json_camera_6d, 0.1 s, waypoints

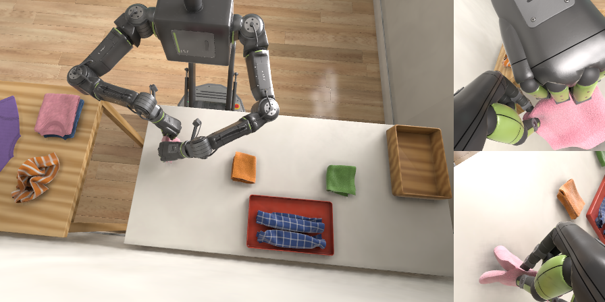R -244 -72 1061, -31 46 83, 95 13 28, 2, tips 14 28 125, 18 46 124, 7 45 63, -10 43 56, -22 42 51. L -248 7 1039, -30 25 92, 95 13 28, 0, tips 15 -39 124, 16 -58 126, 7 -45 63, -10 -43 56, -22 -42 51. Base. Camera 1125, 0 -29 -96
{"right": {"position": [-0.244, -0.072, 1.061], "rotation": [-0.021, -0.877, 0.480, 0.950, 0.132, 0.282], "gripper": 0.002, "thumb": [0.014, 0.028, 0.125], "index": [0.018, 0.046, 0.124], "middle": [0.007, 0.045, 0.063], "ring": [-0.010, 0.043, 0.056], "little": [-0.022, 0.042, 0.051]}, "left": {"position": [-0.248, 0.007, 1.039], "rotation": [0.051, -0.960, 0.275, 0.952, 0.130, 0.277], "gripper": 0.000, "thumb": [0.015, -0.039, 0.124], "index": [0.016, -0.058, 0.126], "middle": [0.007, -0.045, 0.063], "ring": [-0.010, -0.043, 0.056], "little": [-0.022, -0.042, 0.051]}, "base": [0.000, 0.000, 0.000]}

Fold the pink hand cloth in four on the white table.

{"right": {"position": [-0.234, -0.070, 1.066], "rotation": [-0.022, -0.877, 0.480, 0.950, 0.131, 0.283], "gripper": 0.000, "thumb": [0.019, 0.064, 0.110], "index": [0.024, 0.017, 0.106], "middle": [0.007, 0.045, 0.063], "ring": [-0.010, 0.042, 0.056], "little": [-0.021, 0.042, 0.051]}, "left": {"position": [-0.238, 0.008, 1.044], "rotation": [0.052, -0.961, 0.273, 0.933, 0.145, 0.331], "gripper": 0.000, "thumb": [0.019, -0.069, 0.109], "index": [0.022, -0.026, 0.109], "middle": [0.007, -0.044, 0.064], "ring": [-0.010, -0.043, 0.056], "little": [-0.021, -0.041, 0.051]}, "base": [0.000, 0.000, 0.000]}
